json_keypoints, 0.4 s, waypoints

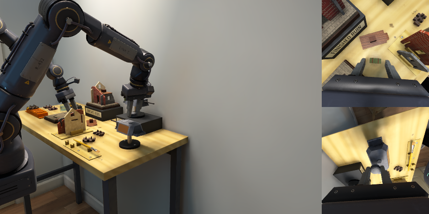R 513 -251 139, 5 31 -95, -99 16 0, 28. L 486 194 63, 24 -29 -93, -77 -63 0, 57. Base. Camera -90 -959 389, 71 66 -24, 68 -73 1
{"right": {"points": [507.1, -288.0, 253.4, 536.7, -254.9, 139.3, 488.9, -247.1, 139.5]}, "left": {"points": [457.3, 229.4, 173.9, 456.0, 170.0, 62.8, 515.3, 218.6, 62.6]}, "base": [0.0, 0.0, 0.000]}

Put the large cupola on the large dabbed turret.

{"right": {"points": [493.2, -289.1, 249.6, 508.6, -254.0, 135.4, 488.8, -250.8, 135.5]}, "left": {"points": [457.8, 229.4, 173.9, 455.8, 170.9, 62.4, 515.6, 218.8, 62.5]}}
